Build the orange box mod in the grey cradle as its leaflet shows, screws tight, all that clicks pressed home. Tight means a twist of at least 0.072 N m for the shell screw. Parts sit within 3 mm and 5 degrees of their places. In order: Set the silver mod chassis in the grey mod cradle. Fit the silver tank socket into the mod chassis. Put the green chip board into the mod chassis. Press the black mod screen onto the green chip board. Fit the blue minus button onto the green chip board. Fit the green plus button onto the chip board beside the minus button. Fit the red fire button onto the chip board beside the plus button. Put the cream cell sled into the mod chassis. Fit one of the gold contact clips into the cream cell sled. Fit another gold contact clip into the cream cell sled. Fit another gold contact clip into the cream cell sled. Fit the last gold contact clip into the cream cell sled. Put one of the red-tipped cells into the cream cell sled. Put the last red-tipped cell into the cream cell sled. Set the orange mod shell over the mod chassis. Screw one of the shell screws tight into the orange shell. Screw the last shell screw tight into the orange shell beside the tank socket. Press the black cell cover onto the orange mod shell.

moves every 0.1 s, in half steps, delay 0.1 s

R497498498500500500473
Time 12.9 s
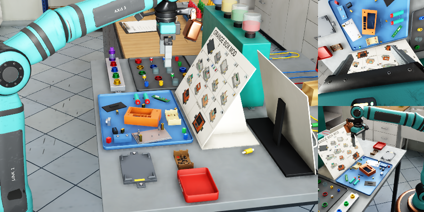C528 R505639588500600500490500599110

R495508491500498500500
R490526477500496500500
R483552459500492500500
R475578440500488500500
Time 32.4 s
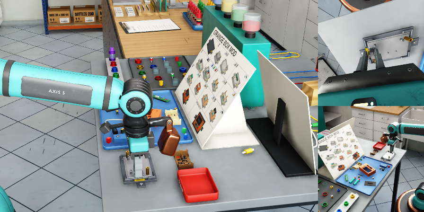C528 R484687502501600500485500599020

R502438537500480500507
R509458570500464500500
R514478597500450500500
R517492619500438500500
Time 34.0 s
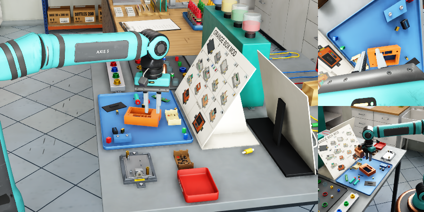C528 R495679577500600500400500506027

R519500639500426500500
R519500639503426500500
R520498637502428501500
R520498634502428501500
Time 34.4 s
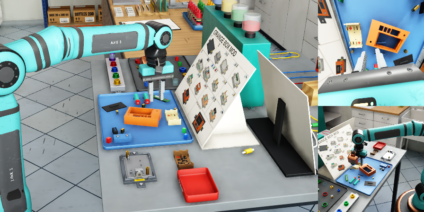C528 R499679603500600500409500459027

R518498630500432500500
R515500615503438500500
R512504595503450500500
R509516567503464500500
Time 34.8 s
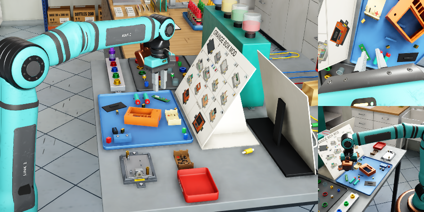C528 R502680621500600499427500432027

R505526542500478500500
R503524520500488500500
hold
hold
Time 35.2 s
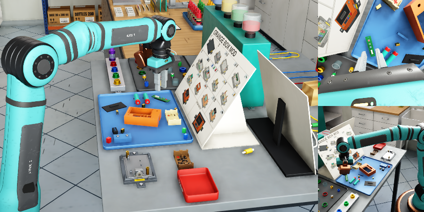C528 R503684629500600500437500422027

hold
R498516499
R498532499
R500548497
R500548497
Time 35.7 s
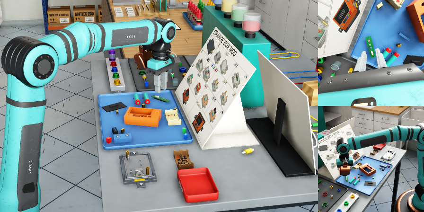C528 R503686629500600500437500422027

R500540497
R498526499
hold
R497504498
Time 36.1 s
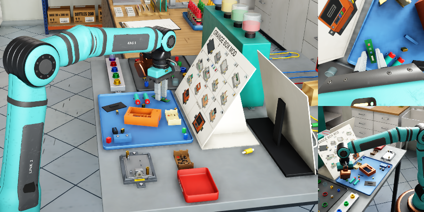C528 R503694629500600500437500422027

hold
R498498499500498500473
R498496499
hold
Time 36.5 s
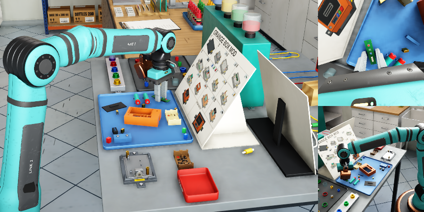C528 R503694629500600500437500422019

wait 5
R498496496
hold
hold
hold
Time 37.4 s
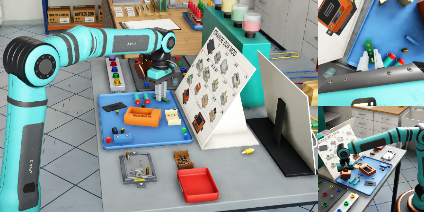C528 R503694629500600500438500422017

hold
R498468499
R498442496
R495424484501504498500
R491430463500508500500
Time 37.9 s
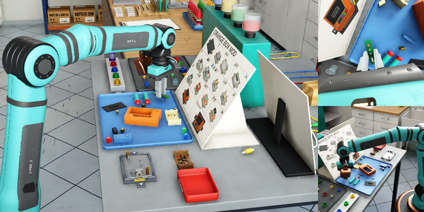C528 R503687628500600500438500422017

R484452432500514500500
R477474402500518500500
R473490378500522500500
R469494367500524500500
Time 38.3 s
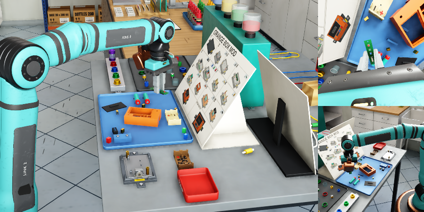C528 R500682615500600500431500428017

R468496362500526500500
R466498360500526500500
R468498359500526500500
R468498359498526499500
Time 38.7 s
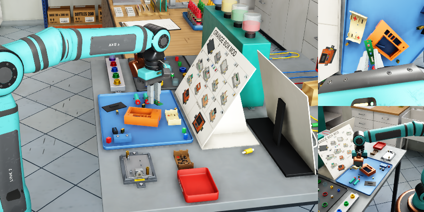C528 R495682592500600501421500439017

R466498360498526499500
R466498360498526499500
R466498360499526502500
R468498359499526502500
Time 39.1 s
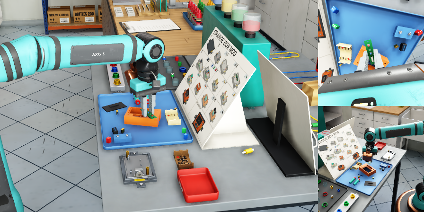C528 R490682571500600501413501450017

R468498359499526502500
R468496359498526499500
R468496362498526499500
R468498362498526499500
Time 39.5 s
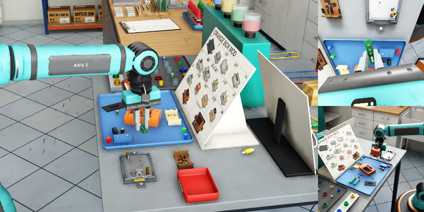C528 R485682545500600501406500466017

R470498363497526500500
R469498367497524500500
R472500382497522500500
R477506402498518499500
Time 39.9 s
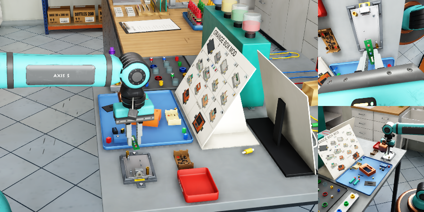C528 R480682523500600501402500479017

R484522432498512499500
R490534457498508499500
R496528479
hold
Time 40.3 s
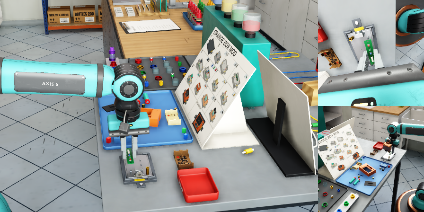C528 R478687514500600500401500485017

hold
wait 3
R499500502
hold
hold
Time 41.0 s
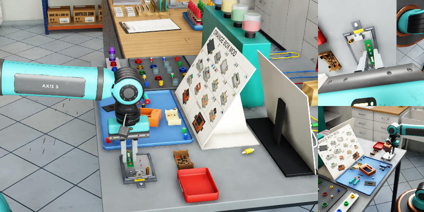C528 R478687514500600500401500485017

hold
R499500502497500500500
R499502502
R500510500
R498516499
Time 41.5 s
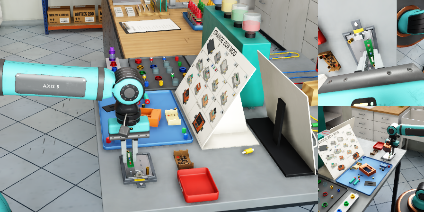C528 R478688514500600499401500485017

R498520499
R497520500
hold
hold
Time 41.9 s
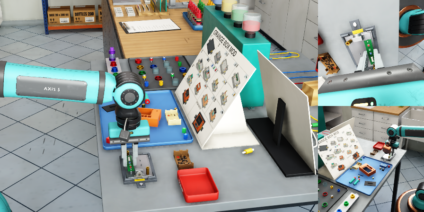C528 R478691514500600499401500485017

hold
hold
R498500499500500500510
R498498499500500500506
hold
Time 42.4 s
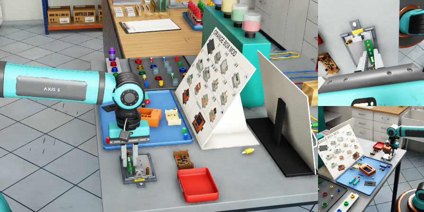C528 R478691514500600499401500485026

hold
hold
hold
R499472502
R498446503
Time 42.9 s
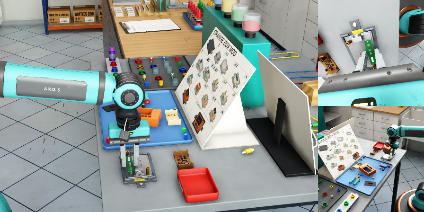C528 R478691514500600499401500485023

R493430515500498500500
R488436531502498501504
R481456561504494501500
R474476589504492501500
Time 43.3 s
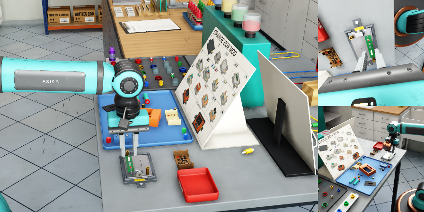C528 R477681517500600499401500485027

R468492614507490501500
R463498626509490502493
R461500632509490502500
R461498632510490503500
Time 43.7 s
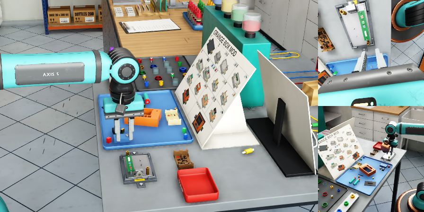C528 R473679533500600502402500480019

R461498632510490503500
R462498627510490503500
R466500613509490502500
R472506595509492502500
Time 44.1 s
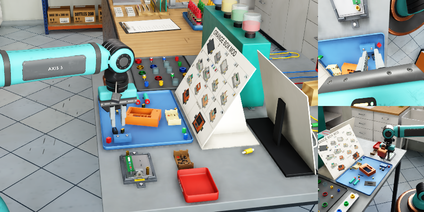C528 R466679557498600507404500474020

R480518565
R485528542504496501500
R491524521
R495514509
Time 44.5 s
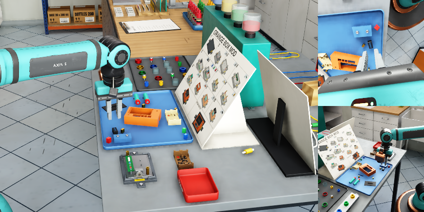C528 R463681567497600509404500471020

hold
hold
hold
R500516500
R500532500
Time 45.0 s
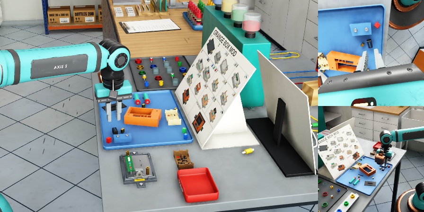C528 R463683568497599510405500470020

R500546500
R498548499
R497538498
R497526498
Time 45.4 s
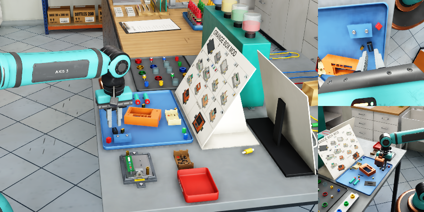C528 R463690569497599510405500470020

R497512500
hold
hold
R498498499500500500480
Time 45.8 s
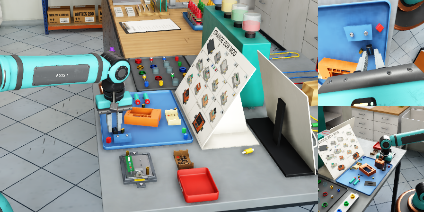C528 R463693569497599510405500470020

hold
hold
hold
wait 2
R498470499
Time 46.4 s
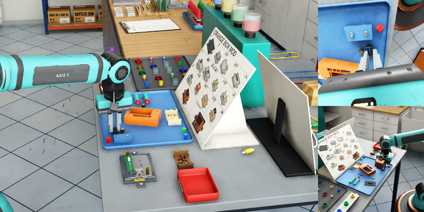C528 R463693568497599510405500470013

R500442497
R503426482500502500500
R508432463500504500500
R519454429500506500500
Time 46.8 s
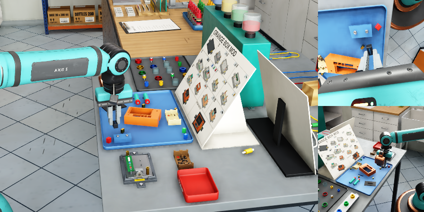C528 R464684566497599510404500471013

R527476400500510500500
R533492376498512499500
R536498366498514499500
R538500363498514499500
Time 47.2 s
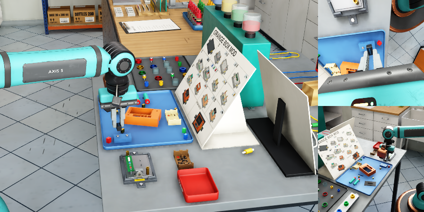C528 R468681551497599511403500476013

R538500363497512500500
R534500377497512500500
R529504396496510499500
R519518426
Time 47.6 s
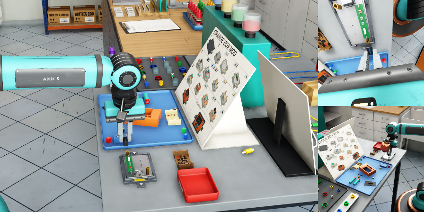C528 R474681529498599511401500483013

R512530451498504499500
R505528474
hold
hold
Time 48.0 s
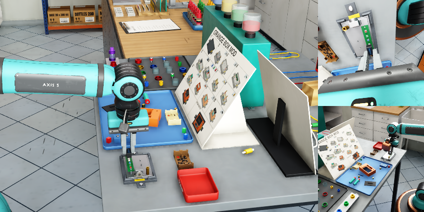C528 R477685521498599511401500485013

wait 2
R499500502
R499502502498500499500
R499506502
R497510500
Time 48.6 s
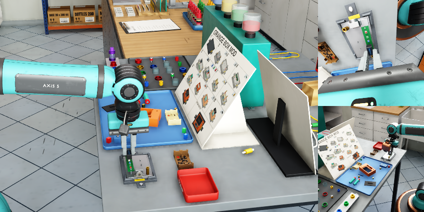C528 R477686521499600510401500485013

R497512500500500500500
R497510500
R498506499
hold
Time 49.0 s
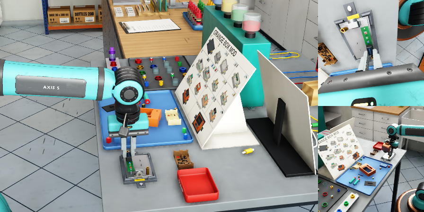C528 R477688521499600510401500485013

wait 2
R499506502
R499512502
R499516502
R499522502
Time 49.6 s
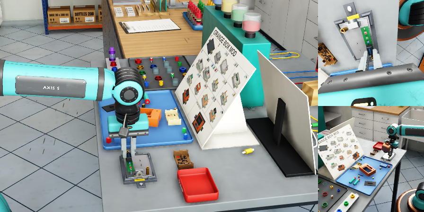C528 R477688521499600510401500485013

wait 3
R497510500
R498502499
R498500499
R498500499500500500510
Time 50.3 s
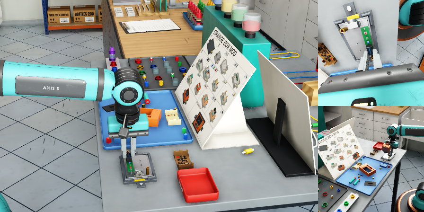C528 R477688521499599510401500485013

R498500499500500500506
hold
R499498502
hold
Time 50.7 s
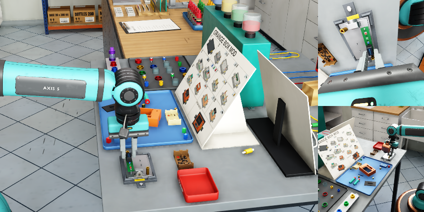C528 R477688521499599510401500485019

hold
hold
R498474499
R503452502500498500500
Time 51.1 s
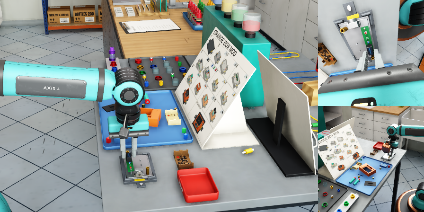C528 R477688521499599510401500485019

R516442515498490499500
R534452531497482500503
R558472552496470499500
R577488567496460499500
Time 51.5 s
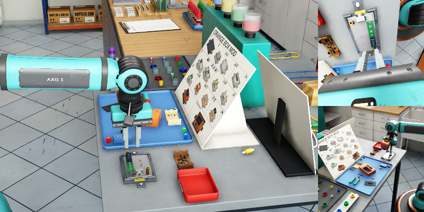C528 R482680525498600508403500477022

R591496578494454498500
R596498582494452498500
R596498585495450496500
R596498585495450496500
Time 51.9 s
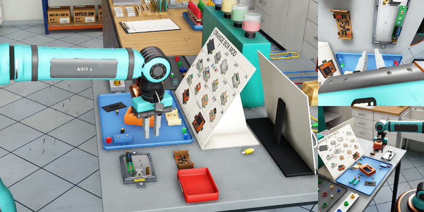C528 R498679539497600504413499451022

R595498583496450495500
R593500579496452495500
R580502570496458495500
R566504559498466496500
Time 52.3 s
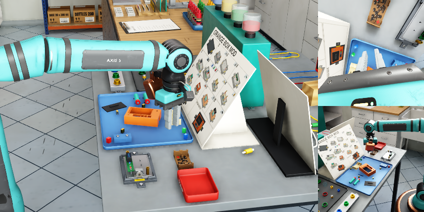C528 R513680552499600501429500429022

R545516540498476496500
R529524525500486497500
R514524511
R504512505500498500500
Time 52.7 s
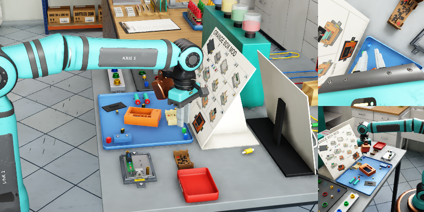C528 R520682558500600500437500422022

hold
hold
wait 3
R498498496
hold
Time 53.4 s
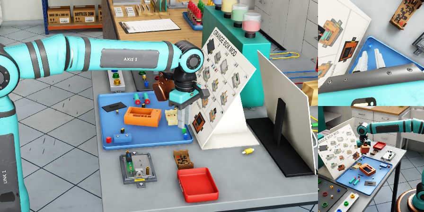C528 R520684558500600500438500422022

hold
hold
hold
R498514499500498500500
R498530499
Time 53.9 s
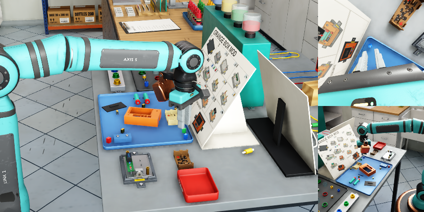C528 R520684558500600500438500422022

R498544499
R498544499
R497536498
R498524499
